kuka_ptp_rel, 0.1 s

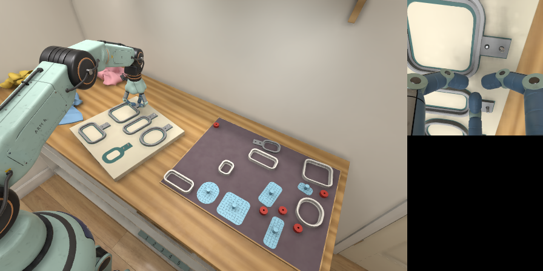R joints -20 66 46 3 66 54, 625 256 888, -6 6 -100, 82 -57 -8, 20, tips 0 -18 133, 15 9 133, -15 9 132. Torso joints 318. Base. Camera 81 -439 1551, 60 34 -72, 53 -85 4

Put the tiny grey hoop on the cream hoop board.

PTP_REL {A1 -0.01, A2 -0.54, A3 0.03, A4 -0.01, A5 0.51, A6 0.04}
GRIP(19.8)
